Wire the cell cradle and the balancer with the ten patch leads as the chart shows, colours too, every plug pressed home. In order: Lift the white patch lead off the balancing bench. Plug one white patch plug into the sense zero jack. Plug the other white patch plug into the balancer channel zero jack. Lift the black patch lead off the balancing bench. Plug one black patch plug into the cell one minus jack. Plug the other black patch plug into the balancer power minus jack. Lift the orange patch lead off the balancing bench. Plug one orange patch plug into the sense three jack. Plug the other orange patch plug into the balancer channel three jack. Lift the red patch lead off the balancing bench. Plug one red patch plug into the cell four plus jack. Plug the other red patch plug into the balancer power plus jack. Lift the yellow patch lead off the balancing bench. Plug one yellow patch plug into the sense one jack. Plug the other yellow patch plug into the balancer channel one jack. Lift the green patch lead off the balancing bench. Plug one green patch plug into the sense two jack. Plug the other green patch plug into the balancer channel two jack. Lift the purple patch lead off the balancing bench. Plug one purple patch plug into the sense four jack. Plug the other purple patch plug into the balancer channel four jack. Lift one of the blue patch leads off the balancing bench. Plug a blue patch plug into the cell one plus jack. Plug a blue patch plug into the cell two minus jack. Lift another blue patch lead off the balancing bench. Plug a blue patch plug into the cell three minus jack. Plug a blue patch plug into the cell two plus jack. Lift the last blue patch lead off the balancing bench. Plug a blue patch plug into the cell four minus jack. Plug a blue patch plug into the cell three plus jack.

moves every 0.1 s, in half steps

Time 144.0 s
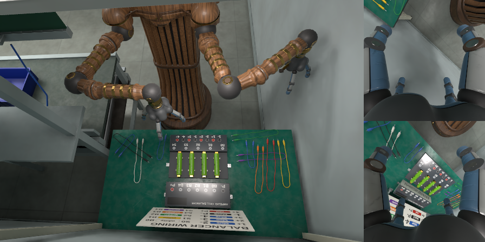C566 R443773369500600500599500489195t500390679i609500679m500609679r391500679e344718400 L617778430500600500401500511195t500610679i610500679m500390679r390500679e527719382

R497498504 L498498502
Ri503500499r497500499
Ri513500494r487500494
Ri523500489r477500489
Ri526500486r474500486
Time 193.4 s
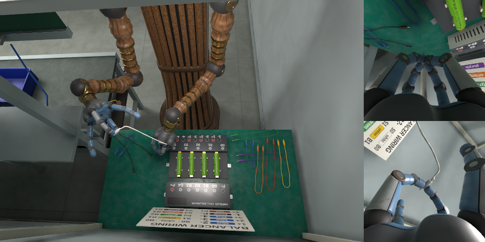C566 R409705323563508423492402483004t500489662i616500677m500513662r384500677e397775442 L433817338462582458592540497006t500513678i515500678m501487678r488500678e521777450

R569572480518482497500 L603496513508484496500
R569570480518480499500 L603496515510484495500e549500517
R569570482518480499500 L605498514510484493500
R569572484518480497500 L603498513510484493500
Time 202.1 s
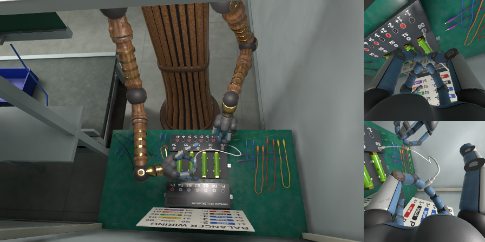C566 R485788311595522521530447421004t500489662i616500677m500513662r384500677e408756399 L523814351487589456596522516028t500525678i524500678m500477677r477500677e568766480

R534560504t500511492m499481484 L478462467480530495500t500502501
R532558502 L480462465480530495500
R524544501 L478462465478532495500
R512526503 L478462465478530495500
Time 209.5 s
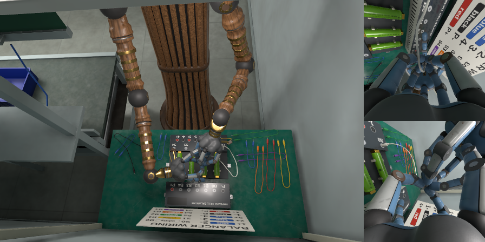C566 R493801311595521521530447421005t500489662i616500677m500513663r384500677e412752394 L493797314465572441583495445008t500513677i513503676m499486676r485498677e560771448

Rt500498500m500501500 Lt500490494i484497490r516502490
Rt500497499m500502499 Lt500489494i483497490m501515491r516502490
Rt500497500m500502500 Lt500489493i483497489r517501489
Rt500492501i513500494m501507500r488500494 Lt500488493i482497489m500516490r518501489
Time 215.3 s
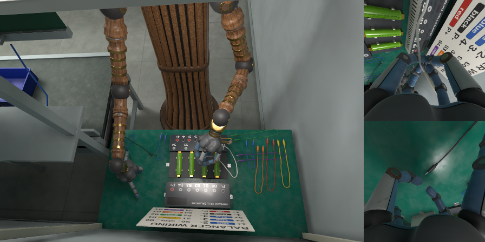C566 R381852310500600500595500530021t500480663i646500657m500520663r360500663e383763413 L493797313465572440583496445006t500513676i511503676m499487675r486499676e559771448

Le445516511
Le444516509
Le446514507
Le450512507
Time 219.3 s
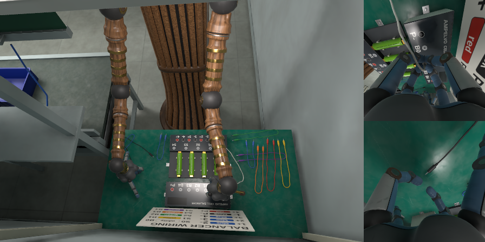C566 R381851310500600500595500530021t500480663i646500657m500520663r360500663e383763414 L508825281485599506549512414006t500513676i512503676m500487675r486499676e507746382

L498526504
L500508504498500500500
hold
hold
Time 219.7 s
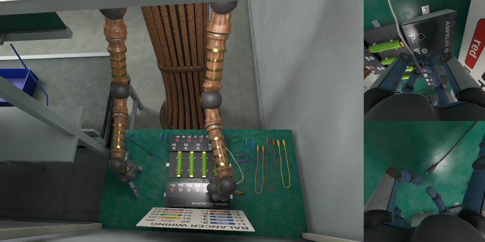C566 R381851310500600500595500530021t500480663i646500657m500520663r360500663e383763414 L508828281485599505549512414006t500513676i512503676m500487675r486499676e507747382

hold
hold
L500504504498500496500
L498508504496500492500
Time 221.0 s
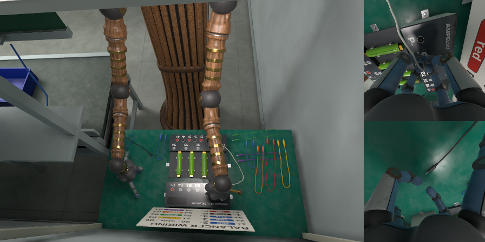C566 R381851310500600500595500530021t500480663i646500657m500520663r360500663e383763414 L508833282491600501550506413006t500513676i512503676m500487675r486499676e506749385

L500506502
L500506502
L500504504
hold
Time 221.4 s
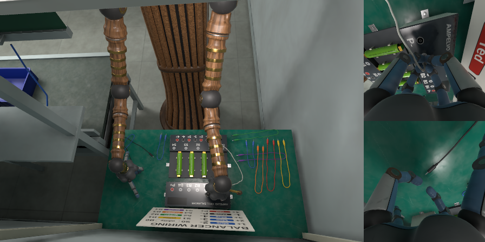C566 R381851310500600500595500530021t500480663i646500657m500520663r360500663e383763414 L508834281491600501550506413006t500513676i512503676m500487675r486499676e506749384

hold
L502500502
hold
Lt500485491i478497485m500521487r523501486
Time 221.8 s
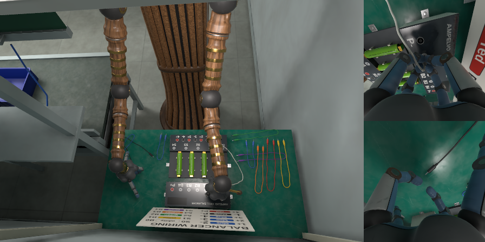C566 R381851310500600500595500530021t500480663i646500657m500520663r360500663e383763414 L508834282491600501550506413006t500513676i512503676m500487675r486499676e507749384

L502504502t500483489i475497482m500524484r526501483
L502508502500500502500i474497481m500524483r526502482
L502510504t500483488m500525483
L502514504
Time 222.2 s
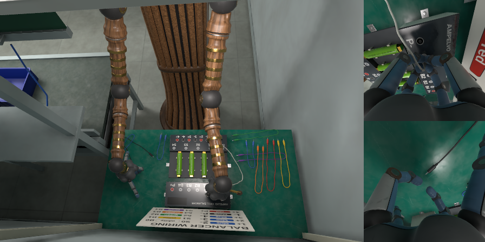C566 R381851310500600500595500530021t500480663i646500657m500520663r360500663e383763413 L508835281490600501550506413006t500512676i511503676m500487675r487498676e507748384

L502514504502500502500
L502514506
L502514506
hold
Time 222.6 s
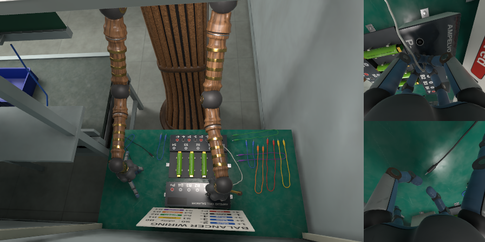C566 R381851310500600500595500530021t500480663i646500657m500520663r360500663e383763413 L508836281489599502550507413005t500512676i511502675m500487675r487498676e508747383

hold
Lt500486491i477498485m500522486r523502485
Lt500497497i492498494m500508495r509502494
Lt500510502i509498501m500492502r493502501
Lt500514503i515497503m500486504r487502503
Lt500515504i517497505m500485505r485502504
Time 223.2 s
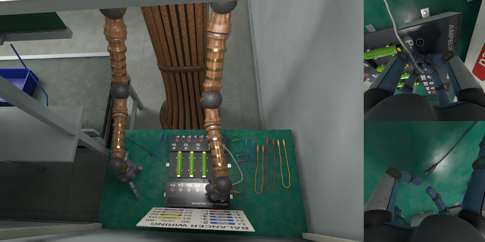C566 R381852310500600500595500530021t500480663i646500657m500520663r360500663e383763413 L508838282490599503549507413019t500520677i518501676m500481676r482500676e508747383

Lt500508502i511499503m500491503r490500503
L500496504t500502500i504500501m500497501r497500501
hold
L500496504i499500500
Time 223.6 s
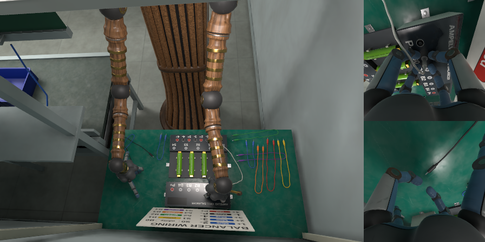C566 R381851310500600500595500530021t500480663i646500657m500520663r360500663e383763414 L508838282490599502550507413035t500527679i528500679m500473679r473500679e508747383

L502492502
L502490502
L502488502
L500484504t500501500i502500500m500498500r498500500
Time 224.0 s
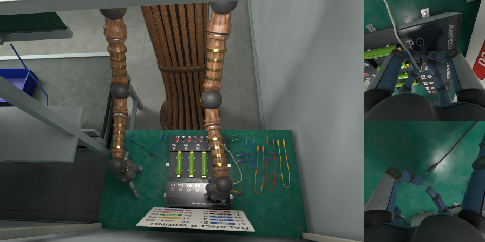C566 R381851310500600500595500530021t500480663i646500657m500520663r360500663e383763413 L508837281490599502550507413035t500527679i527500679m500473679r473500679e508748383

L500478504
L500472504t500501500
L502462502t500501500
L500468502
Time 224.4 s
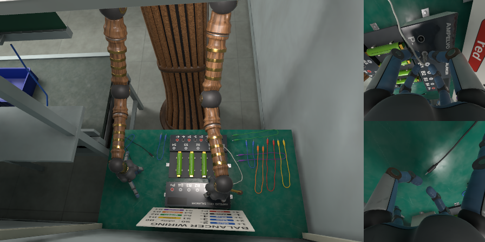C566 R381851310500600500595500530021t500480663i646500657m500520663r360500663e383763414 L508830282490599502550507413038t500528679i529500679m500471679r471500679e507749384

L500484502
hold
hold
hold
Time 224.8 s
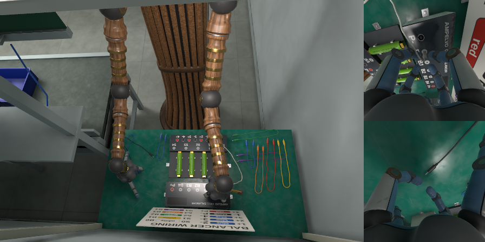C566 R381851310500600500595500530021t500480663i646500657m500520663r360500663e383763413 L508829282490599502550507413038t500529679i529500679m500471679r471500679e507748384

L500510502t500498500i497500499m500503499r503500499
L500522504t500494498i490500496m500510496r510500496
L502522504t500498499i496500498m500504498r504500498
L502518502t500494497i491500496m500509496r509500496
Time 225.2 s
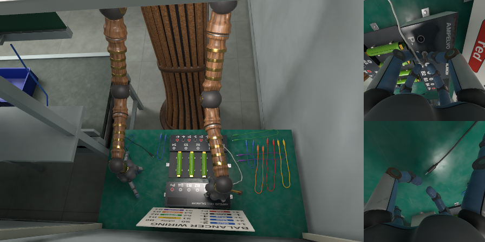C566 R381851310500600500595500530021t500480663i646500657m500520663r360500663e383763414 L508833282490599503550508413028t500525678i523500677m500477677r477500677e507748384

L502514502t500502501i504500502m500496502r496500502
L500512504
L500506504
hold
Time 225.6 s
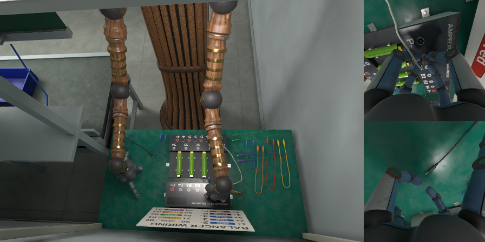C566 R381851310500600500595500530021t500480663i646500657m500520663r360500663e383763414 L508835281490599503550508413033t500526678i526500678m500474678r474500678e508748383

Lt500498501i499500501m500501501r501500501
Lt500496500i496500500m500504500r504500500
Lt500495500
Lt500495500i495500500m500505500r505500500
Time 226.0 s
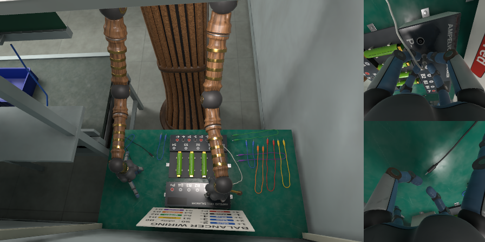C566 R381851310500600500595500530021t500480663i646500657m500520663r360500663e383763414 L508835282490599503550507413027t500523679i523500679m500476679r477500679e508748383

Lt500495500i496500500m500505500r504500500
Lt500495500i496500500m500505500r505500500
Lt500495500i495500500m500505500r505500500
Lt500495500i495500500m500505500r505500500
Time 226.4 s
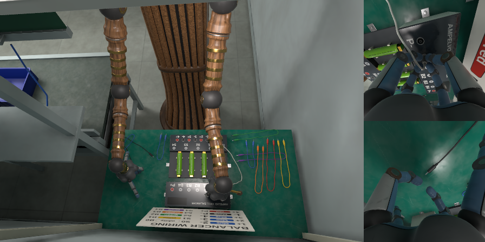C566 R381851310500600500595500530021t500480663i646500657m500520663r360500663e383763414 L508835282490599502550507413016t500517679i519500679m500482679r482500679e508748383

Lt500495500i495500500m500505500r505500500
Lt500495500i495500500m500506500r505500500
Lt500500499i495500500m500506500r506500500
Lt500501499i494500499m500501499r501500499
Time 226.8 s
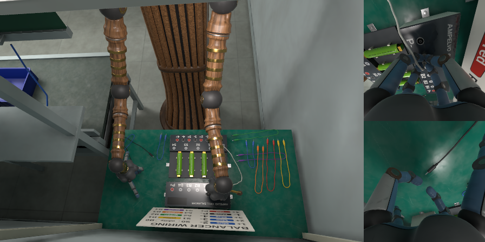C566 R381851310500600500595500530021t500480663i646500657m500520663r360500663e383763414 L508835281490599502550507413009t500514680i514500680m500485681r485500680e508748383

Lt500489494i487500492m500514491r514500492
Lt500480489i476500483m500526482r525500483
Lt500477487i471500479m501530479r530499479
Lt500482490i477500485m501525484r525500484
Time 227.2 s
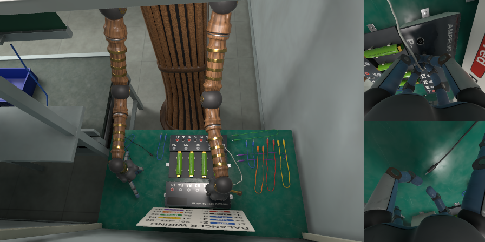C566 R381852310500600500595500530021t500480663i646500657m500520663r360500663e383763413 L508836281490599502550507413006t500512678i512500678m499487679r487500679e508748383

hold
hold
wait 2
L500502504
L500508504
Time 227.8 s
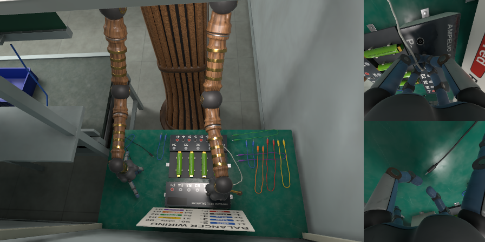C566 R381851310500600500595500530021t500480663i646500657m500520663r360500663e383763414 L508836281490599502550507413005t500511679i512499679m500486679r487500679e508748383

L502512504t500482489i475501484m500527483r526500483
L502516504t500480487i472501481m500530480r529501480
L500520504t500478485i470501478m500533477r532501477
L500522506t500477485i468501477m501534476r533501476
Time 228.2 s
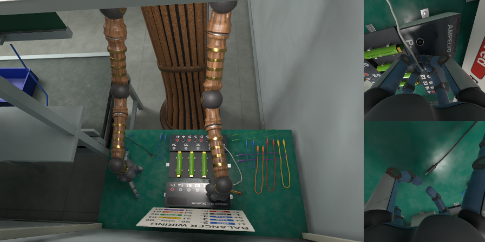C566 R381851310500600500595500530021t500480663i646500657m500520663r360500663e383763413 L508837281490599502550507413005t500511678i512499678m499486679r487499679e508747382

hold
L500516506
hold
hold
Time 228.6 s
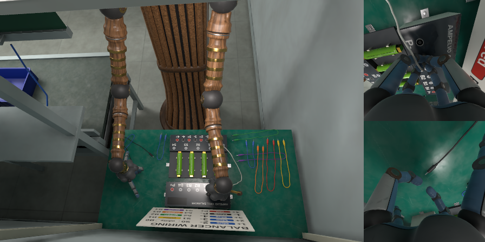C566 R381851310500600500595500530021t500480663i646500657m500520663r360500663e383762413 L508837281490599502550507413005t500511678i512499678m500486679r487499679e508747382

R499518512500498500500 Lt500481487i472501480m500531479r529501479
R493536522 Lt500494494i488501490m500514489r513501490
R491542526500498500500 L500510506t500511500i508501498m500494497r493501498
R493538522498496500500 L500506506t500515501i515501501m501487500r486501501
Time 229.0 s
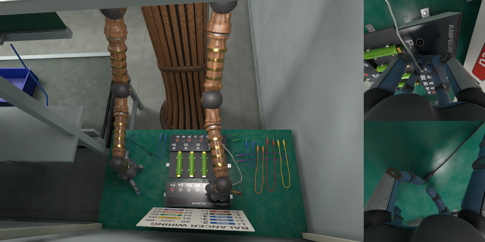C566 R379859314500600500595500532021t500480663i646500657m500520663r360500663e383764416 L508838281490599503550507413011t500516677i515500676m499485676r485500676e508747382

R499530514 L502498504t500516502i516500503m501485502r485500502
R500518508 L502486504t500505501i508500503m500493503r493500502e494492492
R500514506 L502482504t500504500i505500501m500494501r495500501
R500516506 L500478504m500497500
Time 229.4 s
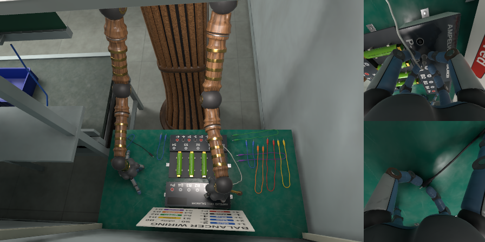C566 R379865316500600500595500532021t500480663i646500657m500520663r360500663e383765417 L508835281490599502550507413035t500527679i527500679m500473679r473500679e507748383

R500508502500500500500 L500466504m500498500
L500452502t500502500i502500500m500498500r498500500
L500436502
R502502502t500499501 L500422502
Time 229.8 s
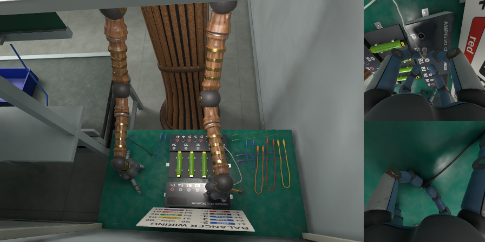C566 R379865316500600500595500532020t500480662i646500657m500520663r360500663e383764416 L508823282490599502550507413040t500530679i529500679m500470679r471500679e506749385

L500408500
L502404502e487482483
L502416502
L500438500
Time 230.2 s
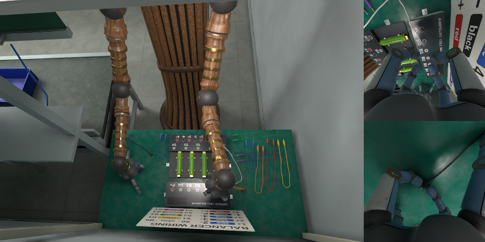C566 R379865316500600500595500532020t500480662i646500657m501520662r360500663e383764416 L508804282490599501550506413040t500530679i530500679m500470679r471500679e503748384

Rt500498501m499501501 L500466500
hold
hold
Rt500502501m499498501
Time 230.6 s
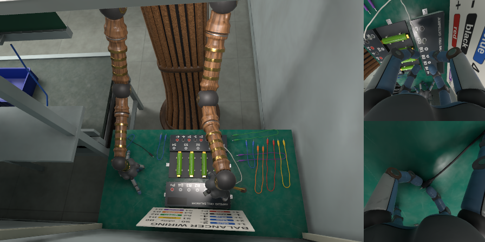C566 R379865316500600500595500532020t500480662i646500657m501520662r360500663e383764416 L508802282490599502550507413040t500530679i530500679m500470679r471500679e503747383

Rt500504501m499496501
hold
Rt500505500m500495500
Rt500505500m500495500
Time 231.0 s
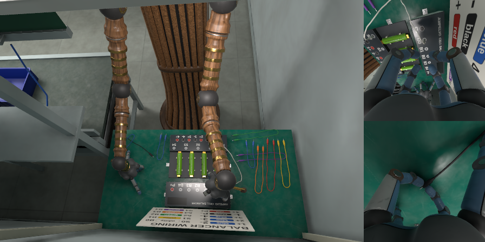C566 R379865315500600500595500532011t500485663i646500657m500515663r360500663e383764416 L508802282490599502550507413040t500530679i530500679m500470679r471500679e503747383

Rt500505500m500495500
Rt500500499m500499500
Rt500504496i497500502m499493494r496500496
Rt500508493i494500505m500486489r499500500
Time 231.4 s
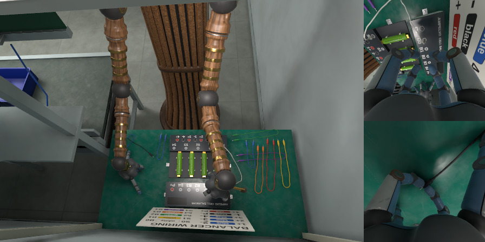C566 R379865315500600500595500532007t500487662i644500659m500513662r360500663e383764416 L508802282490599502550507413040t500530679i530500679m500470679r471500679e503747383

Rt500512491i492500506m500482486r504500503
Ri492500506r507500505
R500492504r508500506 L502498504
R500486504i492500506m500483487r508500506
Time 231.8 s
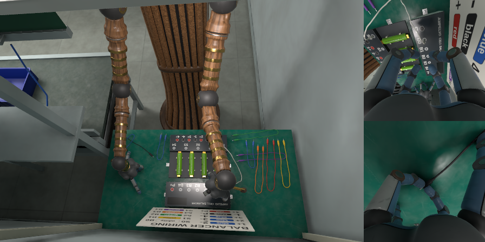C566 R379864316500600500595500532005t500488661i638500664m500513661r365500666e383764417 L508802282490599502550507413040t500530679i530500679m500470679r471500679e503747383

R502484502i492500506r508500506
R502482502i492500505r508500505
R500478502i492500505r506500504
R500472502i492500505
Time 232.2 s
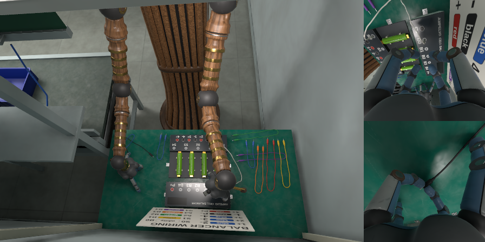C566 R379860316500600500595500532005t500488661i629500670m500512661r373500672e383765418 L508802282490599503550507413040t500530679i530500679m500470679r471500679e503747383

R500464502i492500505r504500502
R500462502i491500505r502500501
R502474502i491500504r502500501
Ri493500503r503500501
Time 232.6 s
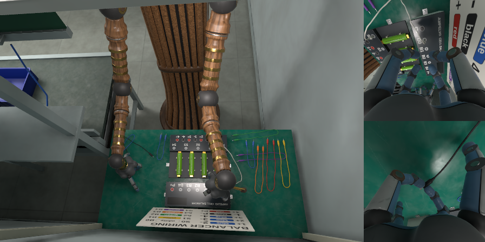C566 R379854316500600499595500532005t500488661i618500676m500512661r376500674e383766419 L508802282490599502550507413040t500530679i530500679m500470679r471500679e503747383

hold
hold
R504476502496506496500r504500502
R508452502492514492500 L498498506500498500500t500503500i503500500m500497500r497500500
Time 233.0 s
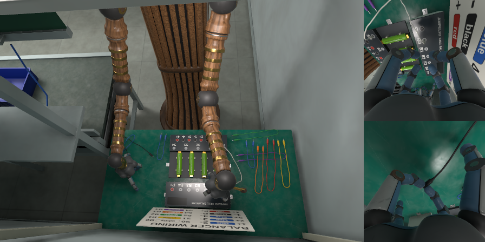C566 R379851315502600497596499529005t500488661i616500677m500512661r380500676e384766421 L508802282490599503550507414040t500530679i530500679m500470679r470500679e503747383

R510430501487520491500 L489500521498492504500t500508500i509500500m500492500r491500500
R514416501485524487500 L478502537498486506500t500509500i510500500m500490500r490500500
R518412501483526483500 L467504556498478508500t500507500
R522416501481526481500 L456506568497472512500m500496500
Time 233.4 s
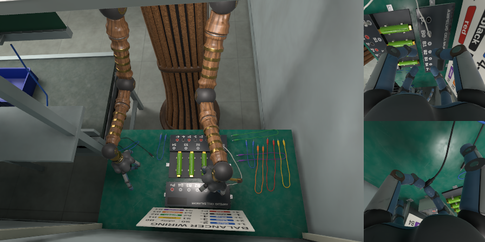C566 R383833315511598484599491511005t500488661i616500677m500512661r382500677e386770429 L501803291484599499561509421059t500539679i539500679m500461679r461500679e501753391

R522422499481524481500 L452510575497470514500e480546575
R524424499481520479500 L450510577497470514500e482544579
R524426499481520477500 L448510575499470514500
R526428499481520475500 L448510577499468516500
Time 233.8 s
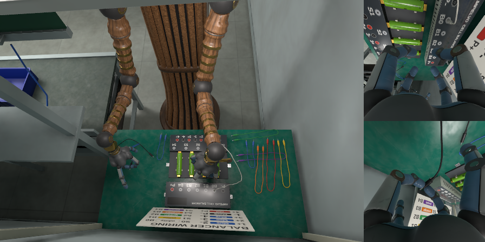C566 R388816314522592466597476497005t500488661i616500677m500512661r382500677e390773437 L489804307475596491577514437060t500540679i540500679m500460679r460500679e498764411

R526426497481520475500 L448508577499468516500
R528426497481520475500 L450510577499470514500
R526426499481518473500 L450510577497470516500
R526426499481516473500 L448510579497468516500
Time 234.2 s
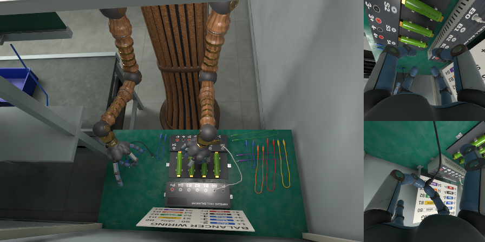C566 R394799312533580449589456488005t500488661i616500677m501512661r382500677e394775444 L478806324469593481588521458060t500540679i540500679m500460679r460500679e506773433

R526428499482516471500 L448510577499468516500
R528428497484516471500 L448510577499470516500
R526428497484516471500 L448510575497472516500
R526428497482514469500 L450508573497472516500
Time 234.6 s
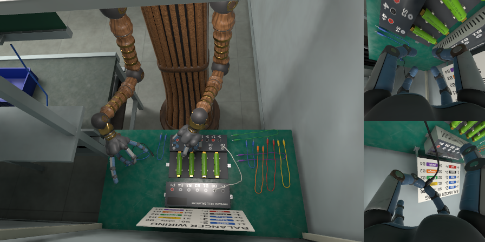C566 R400782311541565436575436484005t500488661i616500677m501512661r382500677e397776449 L466808340465589471593530479060t500540679i540500679m500460679r460500679e526777451

R526428499484512469500 L461506560499476514500
R524428499484512469500 L470506546499484510500
R522428497484512467500 L483504525498492506500
R520428499484510467500
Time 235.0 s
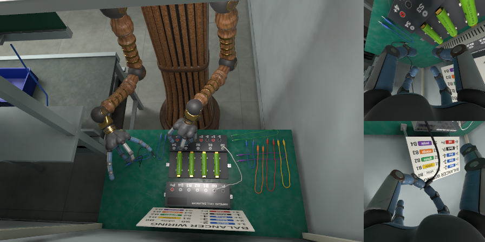C566 R406766310548546425556418486005t500488661i616500677m501512661r382500677e399777453 L460809348464587466593535489060t500540679i540500679m500460679r460500679e538776458

R516428499484508467500
R512430499486508467500
R510428501486508465500
R510426501486506465500
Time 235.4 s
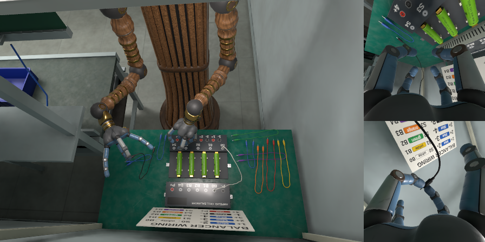C566 R408749309552525418532406492005t500488661i616500677m501512661r382500677e401777455 L460809347463587466593535489060t500540679i540500679m500460679r460500679e538776458

R508420502488506465500
R508412502492506464500
R506406502496504464500
R504404502498502466500
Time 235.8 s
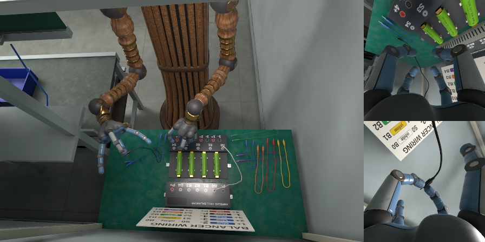C566 R410728309553507416505400495005t500488661i616500677m501512661r382500677e400777454 L460809348463586466593535489060t500540679i540500679m500460679r460500679e538776458

R504420502499502472500
R504440502499500480500
R502468502499500490500
hold
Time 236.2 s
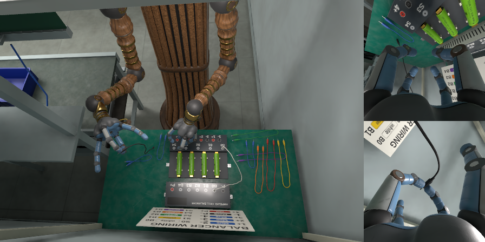C566 R410718308553501415493400495005t500488661i616500677m501512661r382500677e398776450 L460809348463587466593535489060t500540679i540500679m500460679r460500679e538776458

hold
R502498504
hold
Rm498483486r501500500
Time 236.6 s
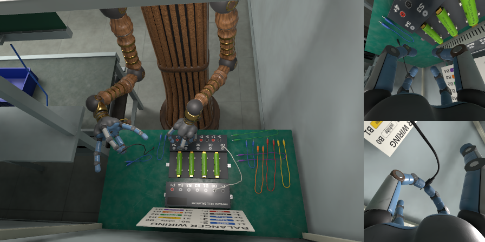C566 R410718309553500415493400495005t500488661i616500677m501512661r382500677e398776451 L460809348463586466593535489060t500540679i540500679m500460679r460500679e538776458

hold
hold
Rr501500500
hold
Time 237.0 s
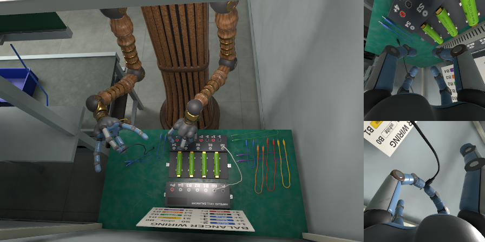C566 R410718309553500415493400495005t500488661i616500677m500512661r384500677e398776451 L460809348463587466593535489060t500540679i540500679m500460679r460500679e538776458

hold
hold
hold
R491494522
